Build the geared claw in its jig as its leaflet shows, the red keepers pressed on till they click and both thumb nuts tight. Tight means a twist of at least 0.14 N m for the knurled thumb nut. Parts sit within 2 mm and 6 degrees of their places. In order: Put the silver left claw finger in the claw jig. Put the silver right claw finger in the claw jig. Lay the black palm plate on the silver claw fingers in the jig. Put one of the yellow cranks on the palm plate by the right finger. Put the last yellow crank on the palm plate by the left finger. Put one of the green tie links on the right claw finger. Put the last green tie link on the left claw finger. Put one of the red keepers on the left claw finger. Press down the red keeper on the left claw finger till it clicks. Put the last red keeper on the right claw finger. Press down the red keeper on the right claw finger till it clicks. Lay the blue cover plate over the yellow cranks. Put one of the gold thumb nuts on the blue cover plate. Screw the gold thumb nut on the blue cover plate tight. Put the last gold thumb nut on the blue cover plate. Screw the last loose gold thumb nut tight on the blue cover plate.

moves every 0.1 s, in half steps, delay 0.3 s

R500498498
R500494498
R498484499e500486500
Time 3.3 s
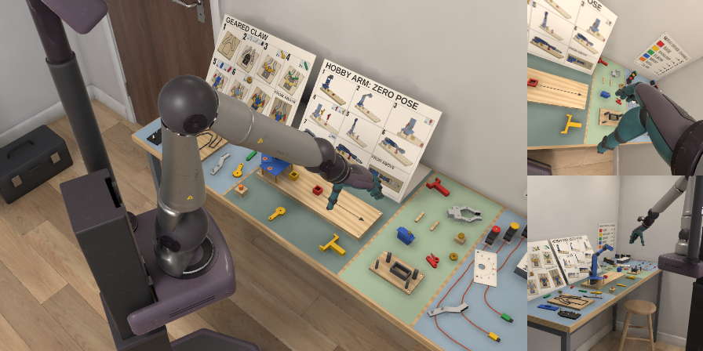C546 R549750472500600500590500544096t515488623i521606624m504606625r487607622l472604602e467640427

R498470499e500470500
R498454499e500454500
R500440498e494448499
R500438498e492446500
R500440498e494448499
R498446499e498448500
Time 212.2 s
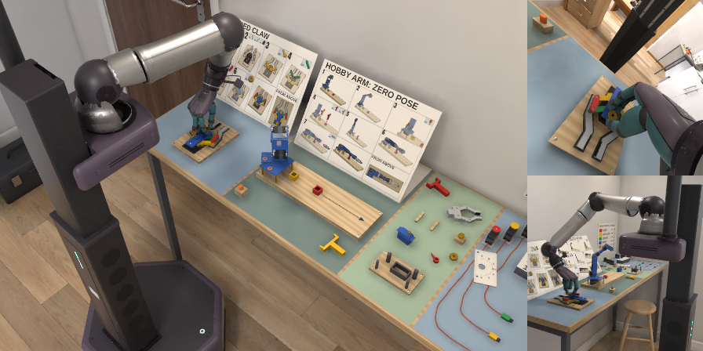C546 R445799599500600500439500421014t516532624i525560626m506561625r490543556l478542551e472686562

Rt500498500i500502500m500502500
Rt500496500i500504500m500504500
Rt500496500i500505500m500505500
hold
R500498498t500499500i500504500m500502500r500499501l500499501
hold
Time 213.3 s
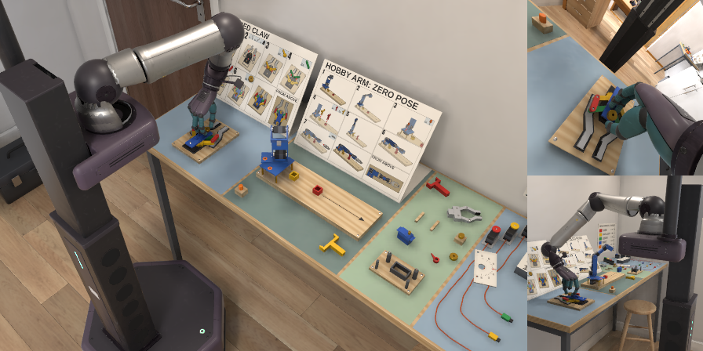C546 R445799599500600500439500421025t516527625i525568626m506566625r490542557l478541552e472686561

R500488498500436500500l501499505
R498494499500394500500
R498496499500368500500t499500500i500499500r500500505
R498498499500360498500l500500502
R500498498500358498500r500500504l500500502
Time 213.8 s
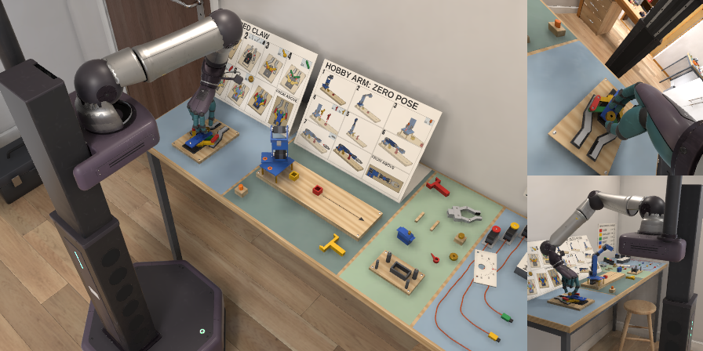C546 R445797599500600500456500410025t516527625i524567626m506567626r490541561l478540555e471684563

R500498500500356498500
R500498498500356498500l500500501
R500498498500358498500e467456524
R499498496500358498500
R499498496500358500500
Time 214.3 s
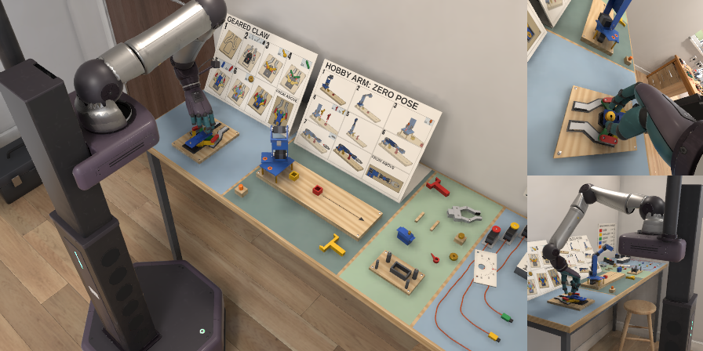C546 R445797599500600500554500416025t515527625i524566626m506567626r490540566l478540559e460678575

R500498498500358500500e485458497
R500498498500358500500
R499498496500358500500e514470470
R497498495500360500500
R497498495502362501500
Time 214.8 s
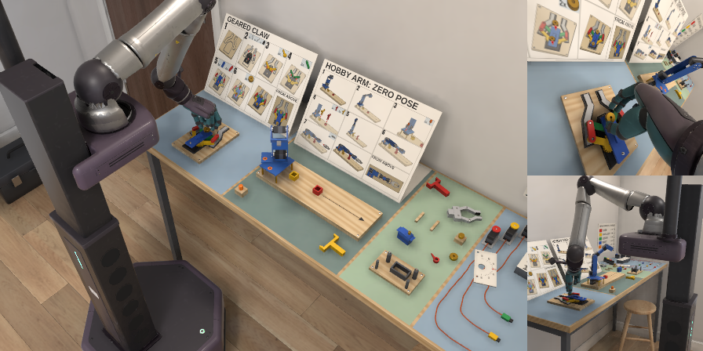C546 R445797599500600500600500505025t515527625i524566626m506567626r490540566l478540559e454668578

R497500495500364502500e560480414
R499500494500364502500e584494374
R498500492500366502500e600514331
R500498492502372501500e602540304
R503498493502378501500e592572288
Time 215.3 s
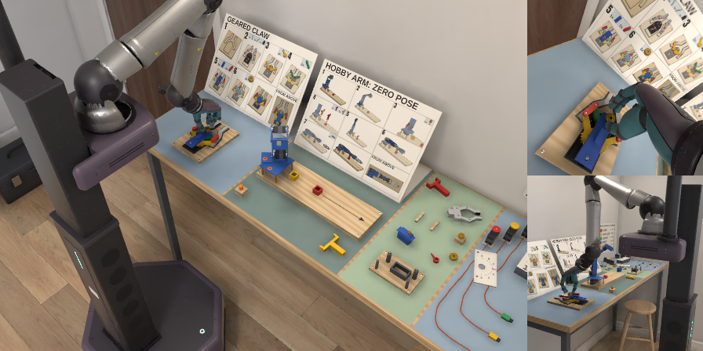C546 R445797599500600499548500588025t515527625i524566626m506567626r490540566l478540559e460662569

R507498494502386500500
R511500495501392498500e553646305
R514498497502394500500e531648357
R510496498502384501500e514628435
R502496500501380504500e503600503
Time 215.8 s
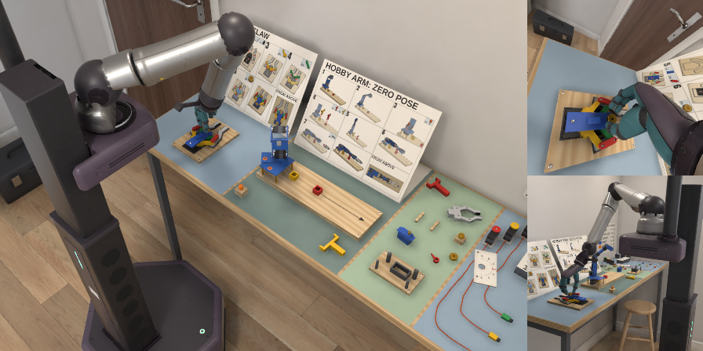C546 R443797599500600499459501591025t515527625i524566626m506567626r490540566l478540559e480671533

R500502500501408504500
R498506500
R498510499
R498508499
R498506499
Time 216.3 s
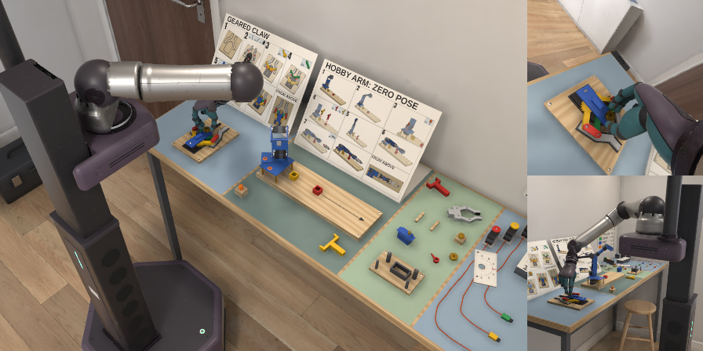C546 R445797599500600500407500537025t515527625i524566626m506567626r490540566l478540559e484695519

hold
hold
hold
Rt500506500i500493500m500494500
hold
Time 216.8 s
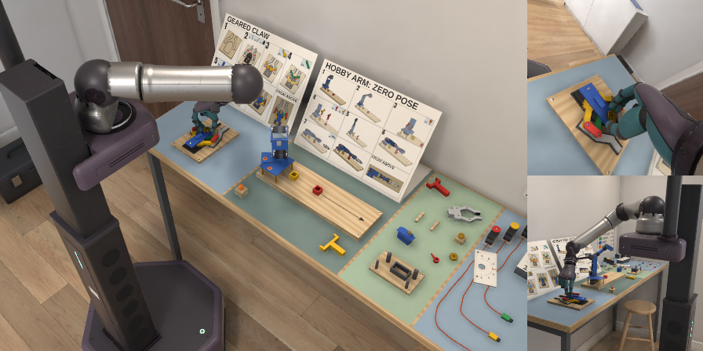C546 R445799599500600500406499534025t515527625i524566626m506567626r490540566l478540559e484698520

Ri500493500m500494500
Rt500501499i499497499m500498499
Rt501506498i499496498m500497498
Rt501511497i499494498m500496498r500500497l501500498
Rt501513497i499493498m499494498
Rr500500497l501501497
Rr500500497
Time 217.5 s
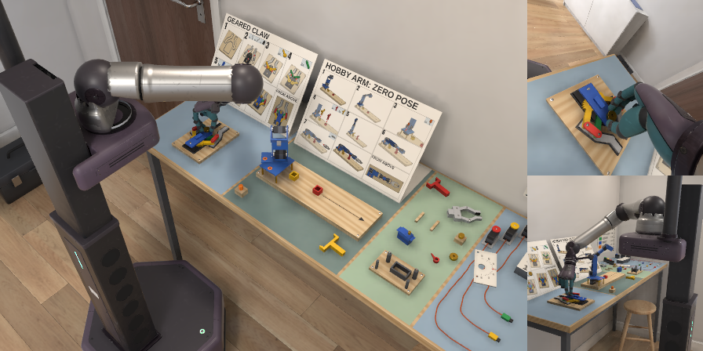C546 R445799599500600500406500534016t515530624i524561626m507562625r490540566l478540559e484698521

Rt502512497m500495498l500500498
Rr500500497l500500498
R500500500
R500500500500506498500i498493498r500501497l500501498
R500502498500546498500
R500502498500590498500
R497500497500616500500r500501498l500501498
